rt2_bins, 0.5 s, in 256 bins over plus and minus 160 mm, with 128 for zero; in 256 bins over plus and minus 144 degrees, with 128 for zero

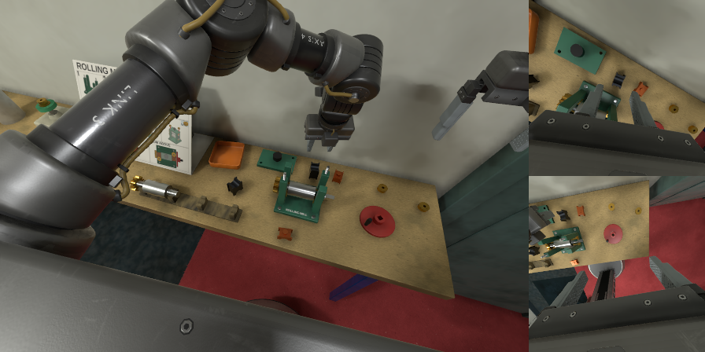R 453 -269 1228, 0 0 -100, 0 -100 0, 110. L 590 -45 1012, 23 5 -97, 20 -98 0, 48. Base. Head 12 54. Camera 121 15 1484, 57 12 -81, 21 -98 0

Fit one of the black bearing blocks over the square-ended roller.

0 128 128 128 128 128 128 0 135 125 77 128 127 122 145 128 128 128 128 128
